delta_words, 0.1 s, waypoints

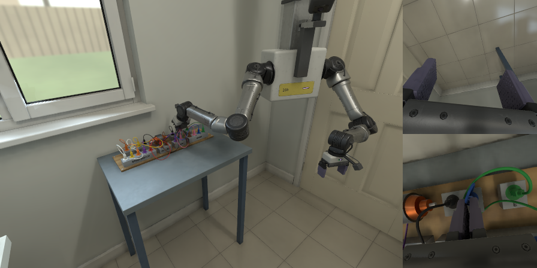R -166 492 1125, -34 84 41, 81 4 59, 5. L 587 606 783, 0 100 0, -99 0 -15, 94. Base. Camera 1371, -2 43 90, 100 5 0

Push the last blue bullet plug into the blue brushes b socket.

R right 6 down 16 tipright 1 close 4 L right 1 away 1 B500500500
